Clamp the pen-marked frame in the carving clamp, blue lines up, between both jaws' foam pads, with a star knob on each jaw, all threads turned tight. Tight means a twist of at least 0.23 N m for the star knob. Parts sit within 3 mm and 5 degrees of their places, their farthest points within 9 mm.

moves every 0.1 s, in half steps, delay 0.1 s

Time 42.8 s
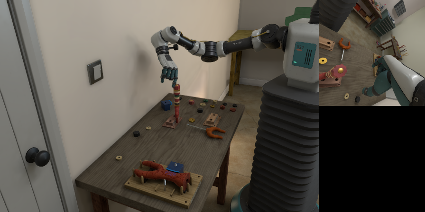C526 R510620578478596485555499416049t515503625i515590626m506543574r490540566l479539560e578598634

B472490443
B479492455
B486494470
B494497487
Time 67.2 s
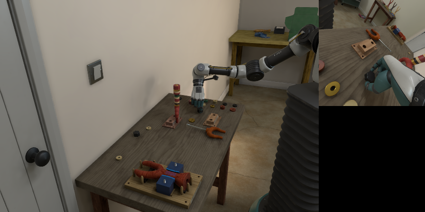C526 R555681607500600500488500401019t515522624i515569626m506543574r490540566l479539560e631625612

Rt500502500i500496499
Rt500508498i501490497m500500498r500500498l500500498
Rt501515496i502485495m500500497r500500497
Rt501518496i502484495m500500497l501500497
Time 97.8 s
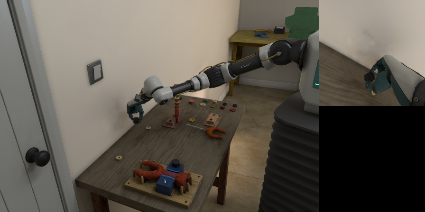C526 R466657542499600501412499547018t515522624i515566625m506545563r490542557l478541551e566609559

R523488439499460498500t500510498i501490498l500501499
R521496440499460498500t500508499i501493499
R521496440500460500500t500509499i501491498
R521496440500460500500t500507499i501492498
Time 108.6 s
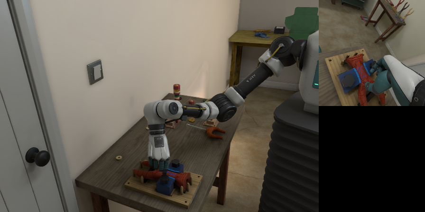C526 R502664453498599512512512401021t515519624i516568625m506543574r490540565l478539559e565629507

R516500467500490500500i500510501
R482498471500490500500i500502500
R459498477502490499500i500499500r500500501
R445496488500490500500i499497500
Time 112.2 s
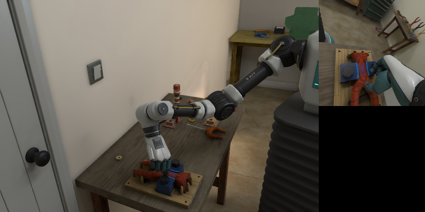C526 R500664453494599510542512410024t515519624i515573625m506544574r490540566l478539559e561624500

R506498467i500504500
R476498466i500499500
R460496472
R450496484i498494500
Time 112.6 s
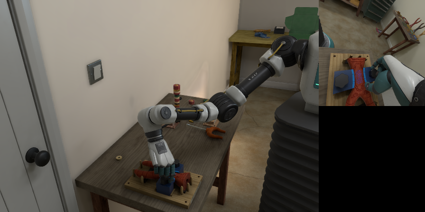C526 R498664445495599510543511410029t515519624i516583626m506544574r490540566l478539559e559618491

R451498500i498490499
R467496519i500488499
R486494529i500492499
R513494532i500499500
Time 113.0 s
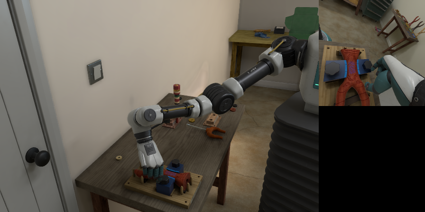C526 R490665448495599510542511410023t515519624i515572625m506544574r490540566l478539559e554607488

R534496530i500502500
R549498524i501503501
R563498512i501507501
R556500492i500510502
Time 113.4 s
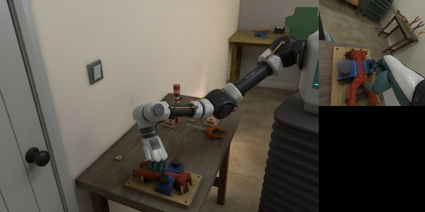C526 R497664453494599510542512410022t515519624i516568625m506544574r490540566l478539559e559622499

R536500474i500510501
R503498466i500502500
R476498466i500499499
R477498467492500496500i499498500
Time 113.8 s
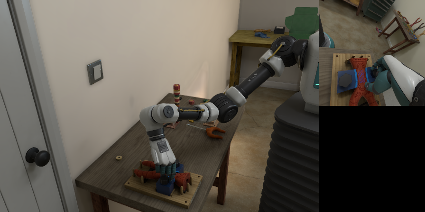C526 R500665447496599510543511410027t515519624i517579626m506544574r490540566l478539559e560621494

R492500471480502492500i498494500
R503502480480502492500i498493500
R507500493
Ri500500499
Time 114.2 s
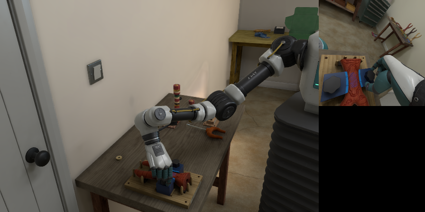C526 R499666442500600500542500409024t515519624i515573626m506544574r490540566l478539559e559618493

Ri500501500
hold
Rt500504500i500496500
Ri500494500
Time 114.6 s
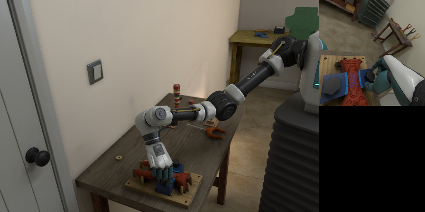C526 R499666442500600500542500409024t515520624i515574626m506544574r490540566l478539559e559619493

R503494500i500494500
Rt500503500i500495500
R503496500500506500500t500503501i500499500
R503498500500524500500t500503500
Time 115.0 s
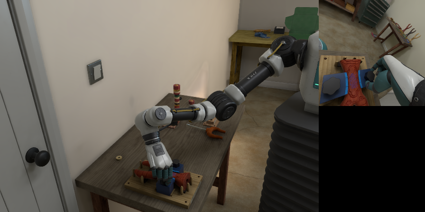C526 R499665442500600500541500409018t515523624i515569626m506544574r490540566l478539559e559619494

R504498502500542500500t501509498i502487497m500500499r500500499
R506498501500552500500t502525492i504471490m500500497r500500497l501500498
R503496500500554500500t505538483i507459480
R503496500500554500500t506539482i508459479m500500497r500500497l501501497
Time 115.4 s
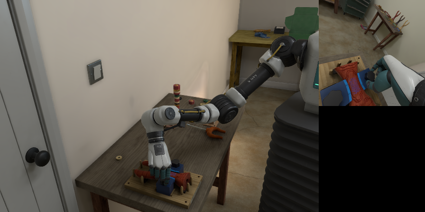C526 R499666442500600500508500400015t513526624i515567625m507544572r491540564l479539558e564628501

R503496500498552501500t507540482i509459479m500500497r500500497
R503496500498552501500i508458478m500500497l501500498
R503496500500552500500m500500497r500500497l500500498
R503496500500554500500m500500497l500500498
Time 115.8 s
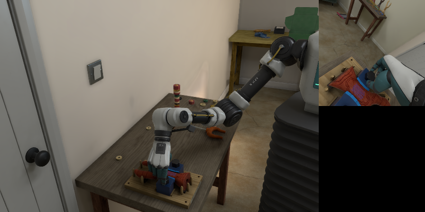C526 R499666442500600499471499404014t512527624i515567625m507544569r491540561l479540555e571634505

R503496500500554500500t510539482m500500497r499500497l500500498
R501496502501554502500
R500496500501554502500t513539482m500500497r500501498l500501498
R501496502500554500500
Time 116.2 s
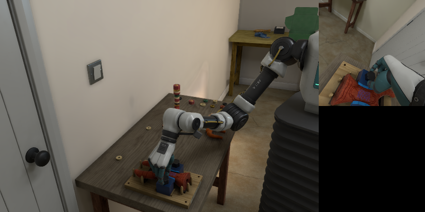C526 R499666442500600499438499422013t508527623i516567625m507544565r490540558l479540553e578639503

R501496502502550499500
R500496503503538500500t517540482i507459479m500501499r499501499l500501499
R501496504501526502500
R501496504501520502500t520540481m500501499l500501499
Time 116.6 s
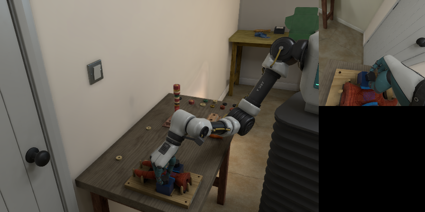C526 R499666442500600499419499441013t505527623i517566625m507544563r490541557l478542552e582641499

R503496500500494500500t521540481r500501499
hold
R501496502t522541481i507460480r500502499
hold
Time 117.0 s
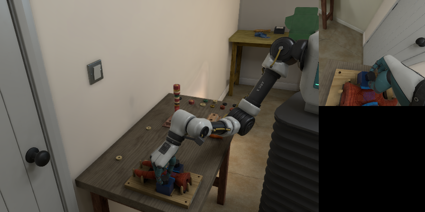C526 R499666442500600499421499438014t507527623i516566625m507545563r490543556l478542551e581641500

hold
R503498500t515527491i503474490
Rt503505499i501495499r500499500
Rt500498500i500502500
R503494500t501496500i500504500
R503484500t502491500i499508500m500500502r500500501l500499501
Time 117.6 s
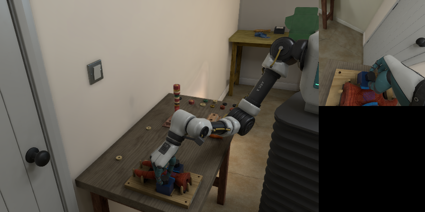C526 R499666442500600499421499439018t506524623i517569625m507545563r490542556l478542551e581641499

R503472500t506479500i499522500m500499506r500499502
R503456500t506474500i499528499m500498507r500499506l501498505
R504444499t505481501i499519500m500499507r500499505l500499503
R506432501t503491500m500500506l501499506
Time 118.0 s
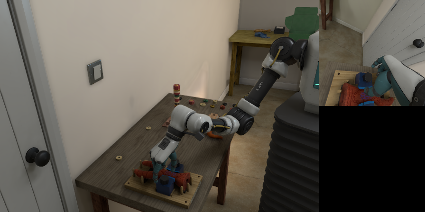C526 R499658442500600499421499439055t513499624i516596625m507543570r490541561l478540555e579640499

R508428504r500500502
R512432506t501500500r500500502l501499504
R517448510r500500502
R518466512r500500502
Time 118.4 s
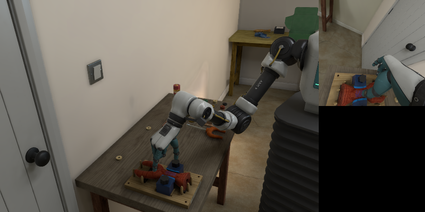C526 R501645443500600499421499439057t514498624i515596626m507544574r490541564l479539559e576638498

R518480512r500500502
R512490506
hold
R503496500
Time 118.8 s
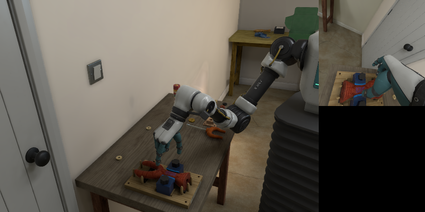C526 R503643445500600499421499439057t514498624i515596626m507544574r490541565l479539559e576638499

hold
hold
hold
hold
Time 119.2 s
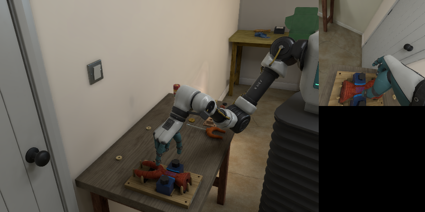C526 R503643445500600499421499439057t514498624i515596626m507544574r490541565l479539559e576638499

hold
hold
hold
hold
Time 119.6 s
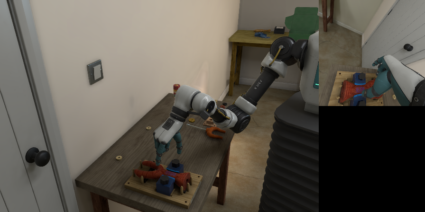C526 R503643445500600499421499439057t514498624i515596626m507544574r490541565l479539559e576638499

done
